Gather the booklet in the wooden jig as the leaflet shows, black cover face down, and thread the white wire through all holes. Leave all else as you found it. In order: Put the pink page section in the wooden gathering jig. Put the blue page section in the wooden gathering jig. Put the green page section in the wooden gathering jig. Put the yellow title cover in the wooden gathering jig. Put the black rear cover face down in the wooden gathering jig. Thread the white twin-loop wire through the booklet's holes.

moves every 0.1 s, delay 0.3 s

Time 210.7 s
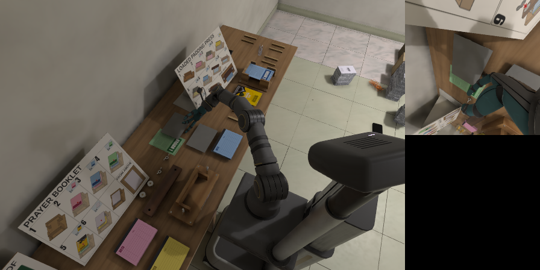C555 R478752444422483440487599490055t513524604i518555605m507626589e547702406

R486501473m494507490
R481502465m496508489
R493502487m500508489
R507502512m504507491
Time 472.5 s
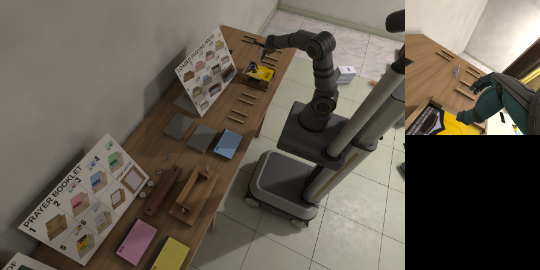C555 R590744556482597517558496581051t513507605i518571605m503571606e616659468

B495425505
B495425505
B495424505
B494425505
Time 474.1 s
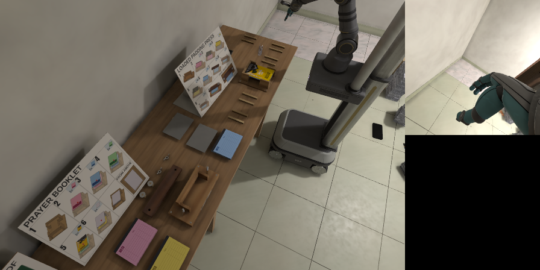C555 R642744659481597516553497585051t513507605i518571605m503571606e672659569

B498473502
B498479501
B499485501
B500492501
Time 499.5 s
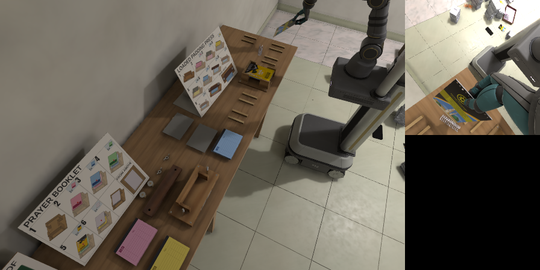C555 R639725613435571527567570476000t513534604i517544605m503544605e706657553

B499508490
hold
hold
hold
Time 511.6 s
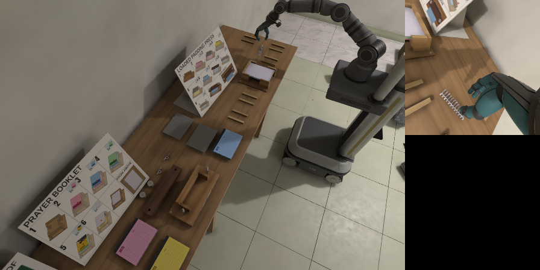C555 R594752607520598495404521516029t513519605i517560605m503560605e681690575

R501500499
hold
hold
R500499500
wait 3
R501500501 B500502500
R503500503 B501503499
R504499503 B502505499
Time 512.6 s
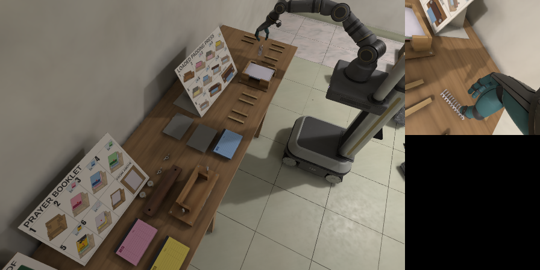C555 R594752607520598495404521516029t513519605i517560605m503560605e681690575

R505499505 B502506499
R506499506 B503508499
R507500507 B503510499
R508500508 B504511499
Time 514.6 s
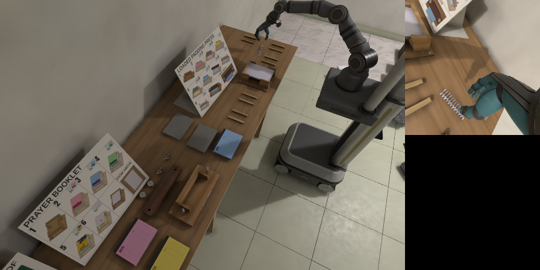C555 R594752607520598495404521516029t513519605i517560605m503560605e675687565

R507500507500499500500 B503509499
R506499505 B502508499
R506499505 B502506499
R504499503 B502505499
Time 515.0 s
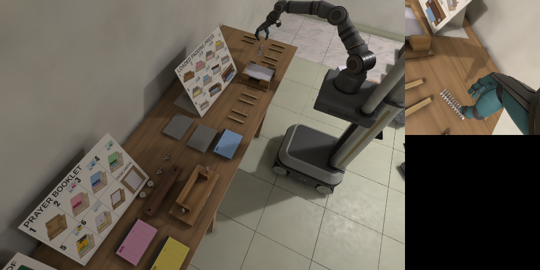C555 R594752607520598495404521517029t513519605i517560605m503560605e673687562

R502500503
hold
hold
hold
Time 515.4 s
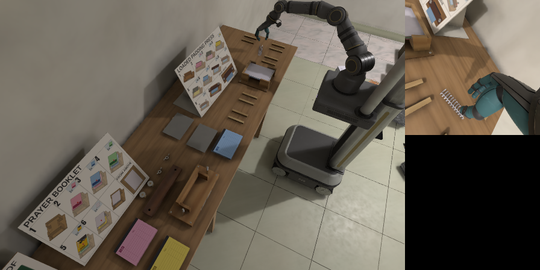C555 R595751607520598495404521516029t513519605i517560605m503560605e672687561

hold
R500515500
R500530500
R500540499
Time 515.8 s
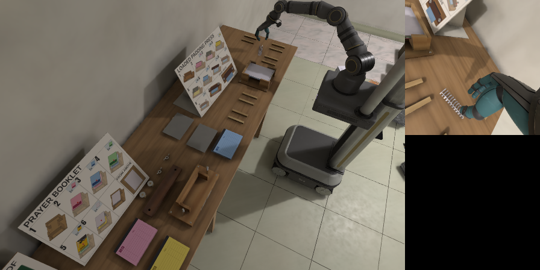C555 R595752608520598495404521516029t513519605i517560605m503560605e672687561

R500538499
R500529499
R500521500
R500515500
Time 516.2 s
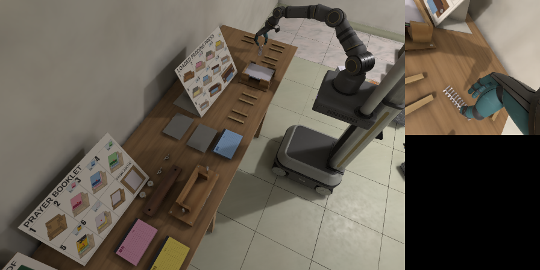C555 R595760608520598495404521516029t513519605i517560605m503560605e671690562

R500512500
R500507500
hold
hold
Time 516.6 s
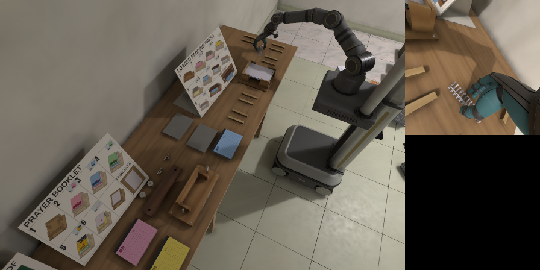C555 R595770607520598495404521516029t513519605i517560605m503560605e670694564

Rt500506500i500495500m500495500
hold
R501502500t500506500i500495500m500495500
Rt500505500i500495500m500495500
Rt500505500i500495500m500495500
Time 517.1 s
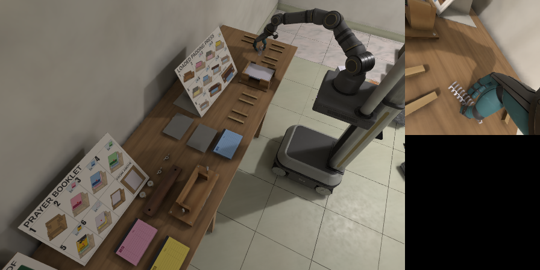C555 R594771607520598495403520516027t513520605i517559605m503559605e670694564

Rt500499500i501500500m500495500
Rt500505498i500498499m500499499
hold
Rt500507498i500497499
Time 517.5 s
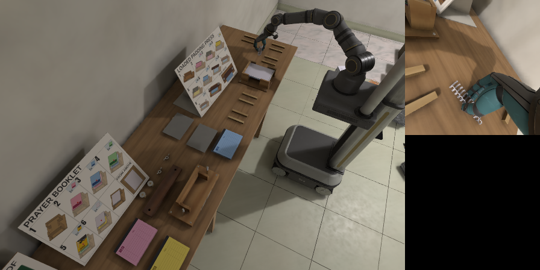C555 R595771607520598495403520516016t513525605i517553606m503553606e670695564

Rt500506499m500498500
hold
hold
hold
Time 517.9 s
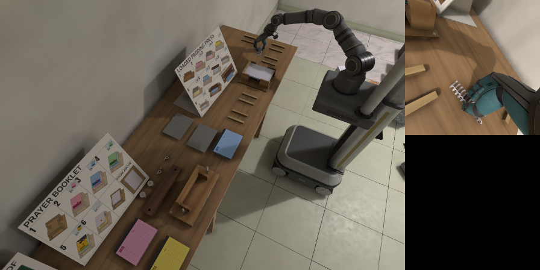C555 R595771607520598495403521516015t513525604i518553605m503553605e670695564

R500484500500503500500
R501469499500508500500
R501466499500518500500
R501476498500529500500
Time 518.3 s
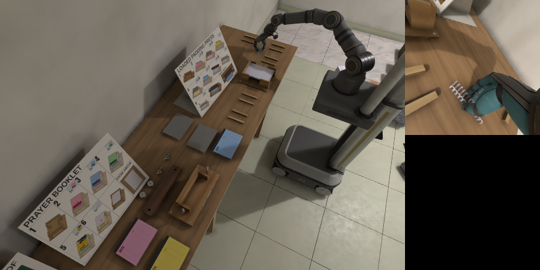C555 R595771607520598495403521516015t512526605i518553605m503553605e670695564

R501484498500536500500
R501486496500538500500
R502486495500538500500
R503487494500538500500
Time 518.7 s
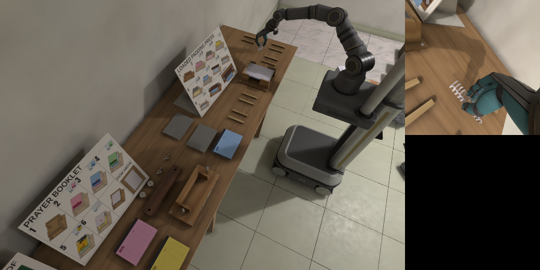C555 R595762607519598491409521536015t512526605i518553605m503553606e671686560

R503488493500538500500
R504489492500538500500
R504490491500538500500
R504491490500538499500e488496481
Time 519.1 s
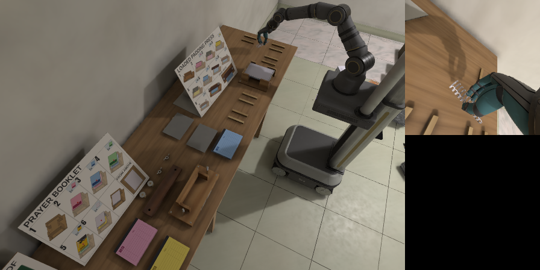C555 R595757605512598483436521574015t512526605i518553605m503553606e666678550

R504493489500538499500t501505499m501497499e488499484
R504495488500539499500e488501486
R504497487500538500500
R505498486500538500500
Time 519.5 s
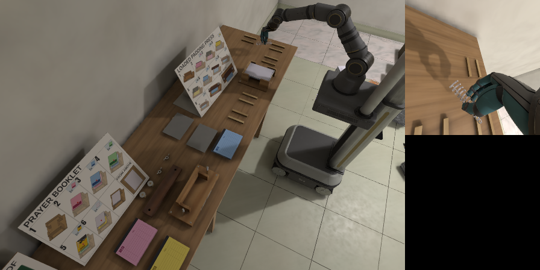C555 R597753601503598479479521595015t512526605i518553605m503553606e661674541

R505499486500538500500
R505499486500538499500
R505500487500538499500
R505502487500538499500
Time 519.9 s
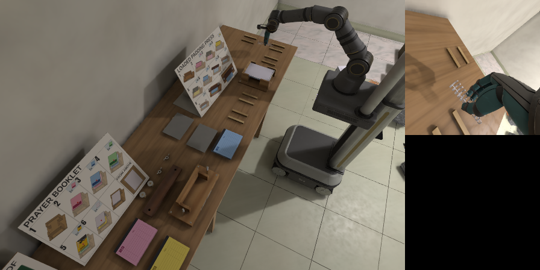C555 R598752597492598480527521594015t513525605i518553605m504553606e657675536

R504503487500538500500
R504505486500538500500
R504506488500538500500
R504508489499538500500
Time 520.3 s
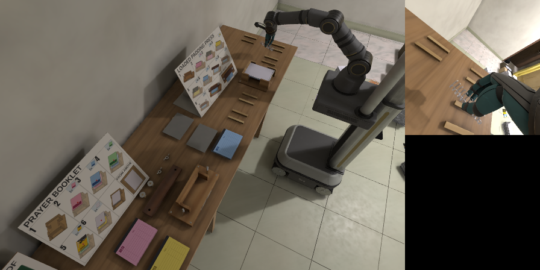C555 R600752592484598486569521570015t513525605i518553605m504553606e652678534

R503510491499538500500
R503511492499538500500
R501512493500538500500
R501514495500536500500
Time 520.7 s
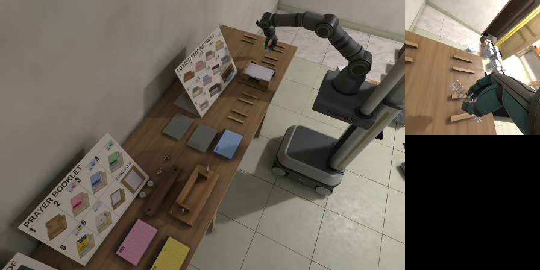C555 R601754587479598496593521529015t513525605i518553605m504553606e649684535

R501522497500530500500
R502529498499521500500
R501526499499512500500
R501518500
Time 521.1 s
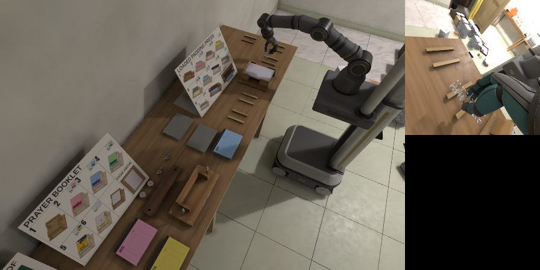C555 R602758585480598506596521481015t513525605i518553605m504553606e646690538

hold
hold
R500500500
hold
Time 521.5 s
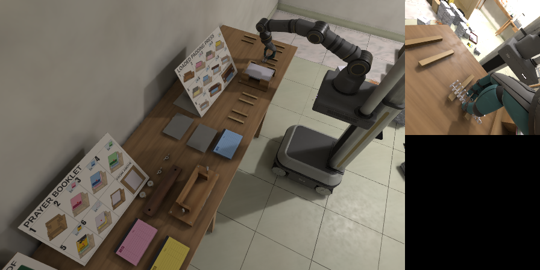C555 R602767584481598509590521462015t513525605i518553605m504553606e645696541

hold
Rt501503499i500499500m500499499
Rt499500500i500499500m500500501
Rt500499500i500501500m500501500
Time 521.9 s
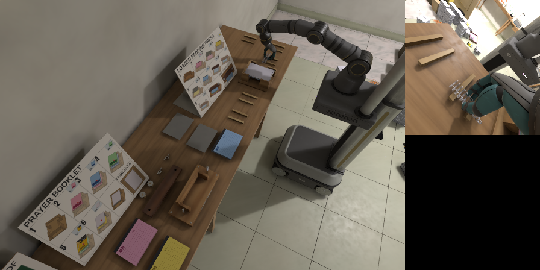C555 R602768584481598509590521462015t513525605i518553605m504553606e645696541

Rt500498500i500502500m500502500
Rt500498500i500503500m500503500
Rt500497500i500503500m500503500
Rm500503500
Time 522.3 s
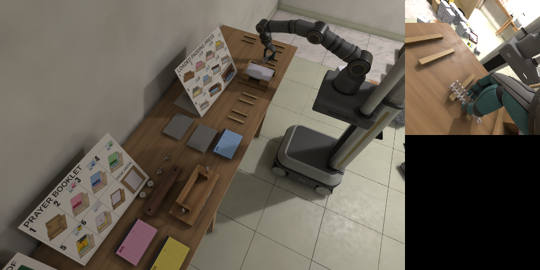C555 R602768584481598509590521462017t513524605i518554605m504553606e645696541

Rm500502499
Rm500501499
hold
R500499500
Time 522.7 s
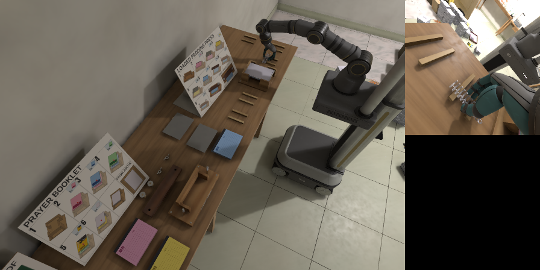C555 R602768584481598509590521462023t513521605i518557605m504557606e645696541

R500498500
R500496500i499500500
R501494501
R501491501
R501489500
R500490500501501502500
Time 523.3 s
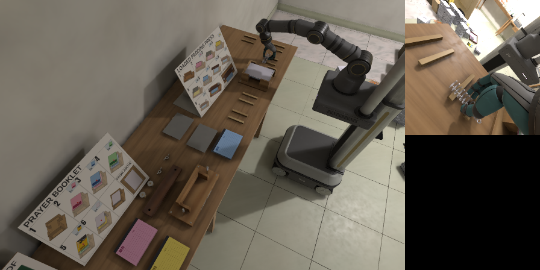C555 R602768584481598509590521462024t513521605i518557605m504558605e645696540

R499493501502504505500
R498496502503507508500
R498497503504509510500
R498498503505507512500
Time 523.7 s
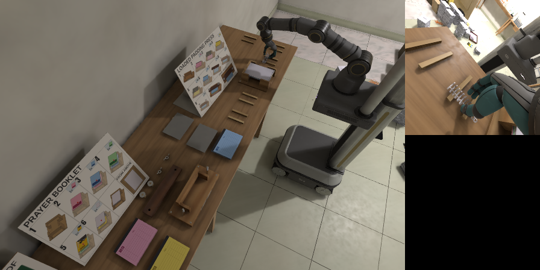C555 R602764584480597510590522462024t513521605i517557605m504558605e646694540

R498499502507504515500t500501500
R498500501507501514500
R499501501
R499503500502500503500
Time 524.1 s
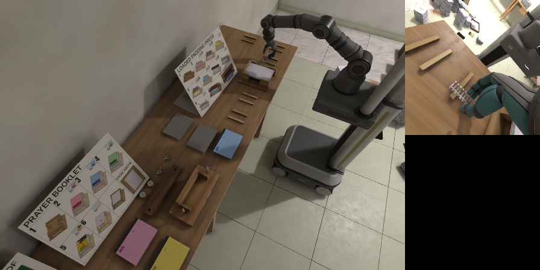C555 R601763586468593517582536455024t513521605i517557605m504558605e648687538

R500503500
R501502499
R504501499
R505502498
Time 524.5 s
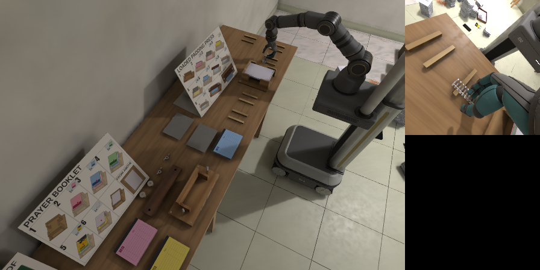C555 R600764586459588523577547457023t513522605i517557605m504558605e651681536

R506502497
R506502497e505495501
R505502497
R506503497
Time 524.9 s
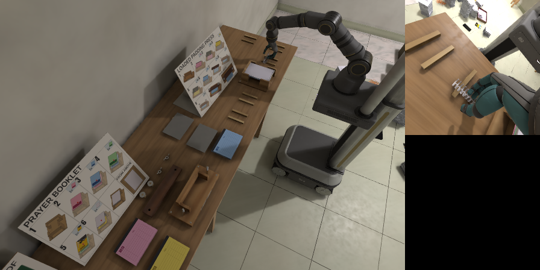C555 R601764585459588523577547457023t513522605i517557605m504558605e652680535

R505504497
R505504498
R504504499
R504504498501500502500
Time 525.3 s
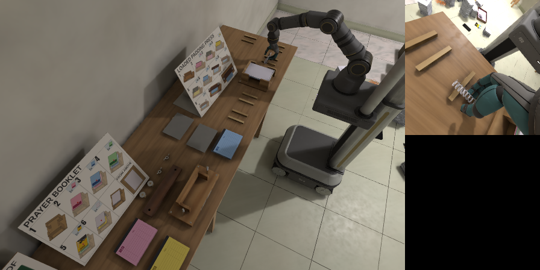C555 R603766584459588523577547457023t513522605i517557605m504558605e653678535

R505505497504500506500
R506505497505500509500i501502501m500501501
R505506497506500510500
R504506498505500510500i501505502
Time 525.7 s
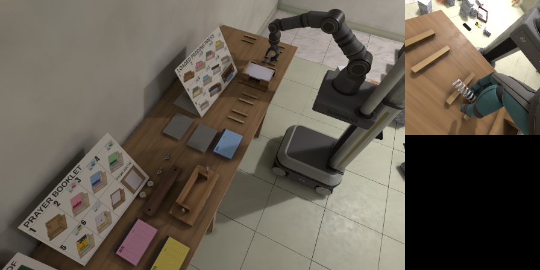C555 R604767583457587524576549458021t513522605i517555605m504556604e654677535

R503506499505500509500i501508502m500505502
R502506500504500507500i501510502
R501505500i501512502m499507503
Ri501513503m499508504
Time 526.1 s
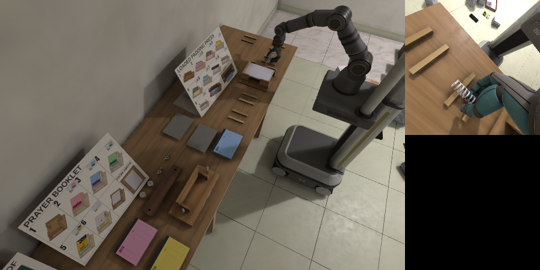C555 R606768582446579530569561462018t513522605i518551604m504553604e658672532

R500504501500500500500i501515503m499510504
Ri501516503m499511504
Ri501517503
R500506500498500497500t500496499i501521502m500515503
R502507499495499492500t500496500i501522502m500516503
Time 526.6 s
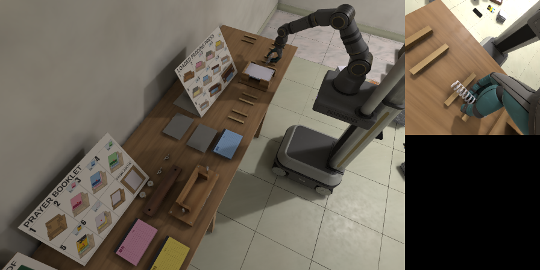C555 R606768582442575532566566464018t513522605i518551604m503553604e661669531

R501506500493499487500i500513501m500511502
R502503499492499484500i500503500m500503500
R502502499492500485500i500503500m500502500
R502501499493500489500i500502500m500501500
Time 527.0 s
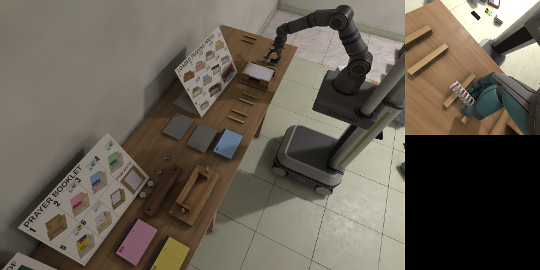C555 R607769582446579529570561462032t513519605i518563606m503563606e659671532

R502499499495500492500
R503498499497500494500i500501500m500499500
R503496498498500495500i500499500m500497499
R504496498498500497500i500496500m500496499
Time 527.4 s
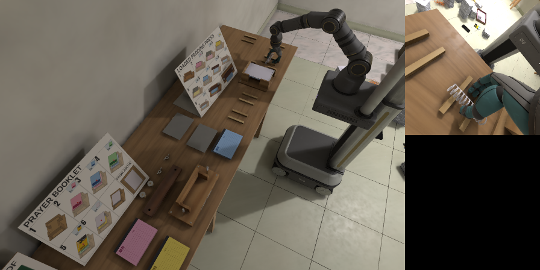C555 R608770581461590521579544457033t513518605i518563606m503564606e654676534

R504496498498500497500
R504497499
R504498498499500498500
R505499498
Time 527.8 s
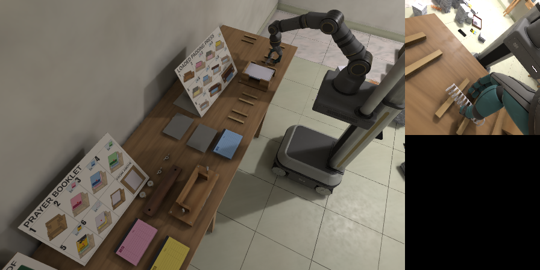C555 R609768580466592518581538456031t513518605i518562606m503561605e653678535

R503500499
R498499502
R494501504
R492504504
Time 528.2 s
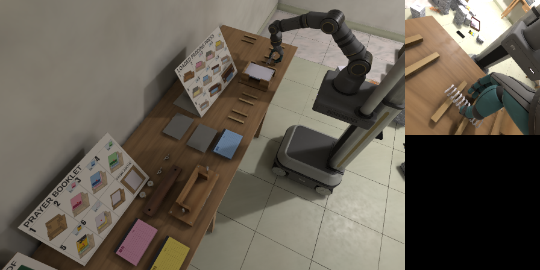C555 R611768580468593517582536456030t513518605i518560606m503560605e653677534

R494505503
R497503502
hold
hold
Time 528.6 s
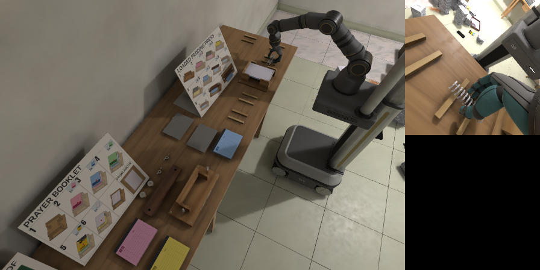C555 R609769581468593517582536456030t513518605i518560606m503560605e652679535

R500500500501500499500
R500501499502500499500
hold
hold
hold
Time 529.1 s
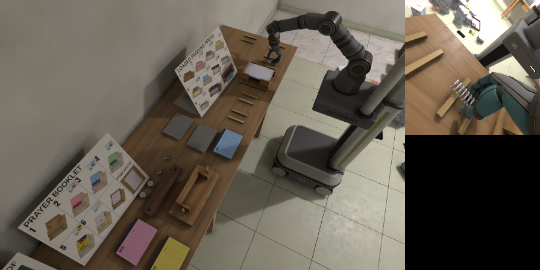C555 R608769581469593517582536456030t513518605i518560606m503560605e652680535

Rt500503500i500496500m500497500
Rt500506500i500494500m500495500
Ri500493500m500495500
Rt500506500i500493500m500495500
Rt500505500i500493500m500495500
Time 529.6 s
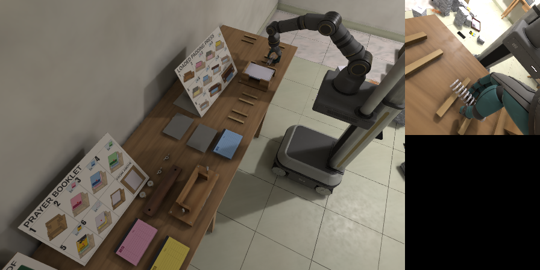C555 R608770581469593519582536456029t513518605i518560606m503559605e651680535

Rt500501499i500498499m500495500
Rt500500499m500495500
Rt500504499i500496499m500500499
Rt500508498i500494499m500500499
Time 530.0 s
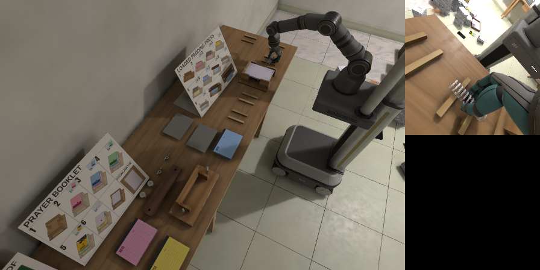C555 R608770581469593519582536456016t513524605i518552606m503553605e651680535

hold
Rt501507499m500499500
hold
hold
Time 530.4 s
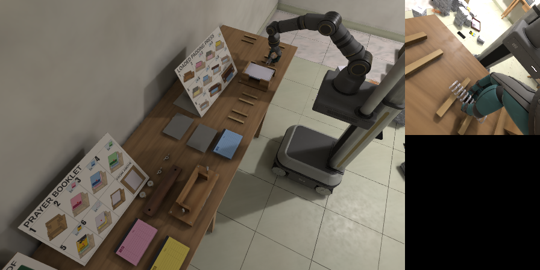C555 R608770581469593519582536456015t513524605i518551606m503551605e651680535

hold
R501487500
R500474499
R500465496502499503500
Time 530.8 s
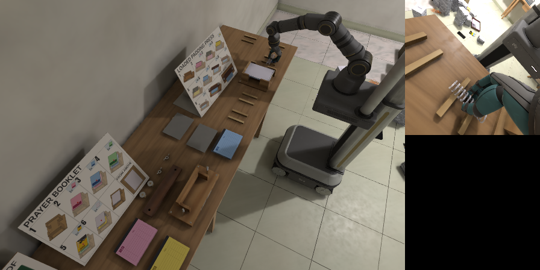C555 R608769581469593519582536456015t512524605i518551606m503551605e651680535

R500466491504499506500
R500470484505499509500
R499474477506499510500
R497482471506499510500
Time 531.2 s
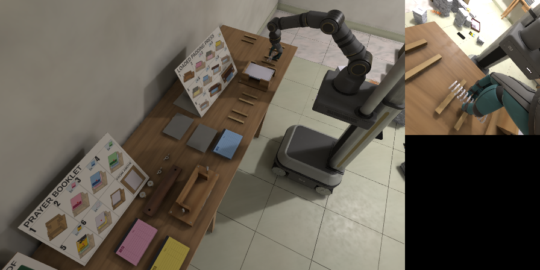C555 R608762580468593519582537457014t513525605i518551606m503551605e654676533

R497489468506499510500e521479472
R497496466506500510500e516484467
R497499465506500510500e513487463
R496501464505499510500e512490463
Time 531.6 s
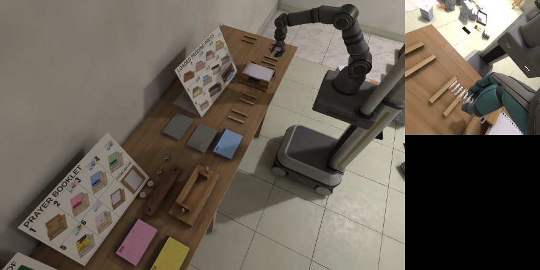C555 R608752573456586526577550461014t513525605i518551606m503551605e663666525

R496502464505499510500e512493463
R496503464506499510500e513496463
R496503463506499510500e513498462
R496503464506499510500e513499462
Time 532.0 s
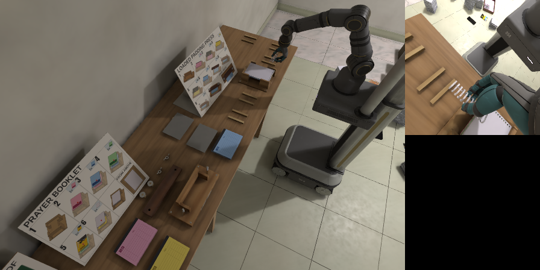C555 R606751560445578532570563466014t513525605i518551606m503551605e668660512

R496503464506499511500e514501463
R496505465506499511500e514504464
R496508466506499510500e512507466
R497516474505499509500e503509471
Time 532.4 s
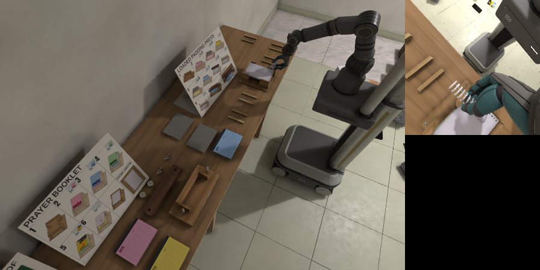C555 R605752546435567536561574472014t513525605i518551606m503551605e673659499

R498523483504499507500e495510479
R499520493e493507489
R500510498501499502500e496504497
hold
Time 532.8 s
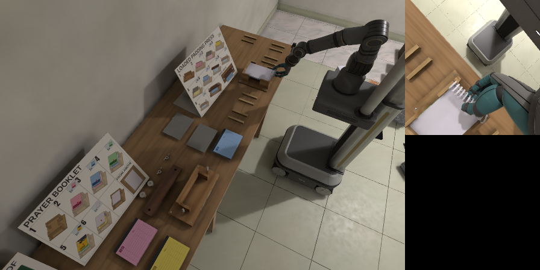C555 R603754534427555540550584478014t513525605i518551606m503552605e677661486

hold
hold
hold
hold
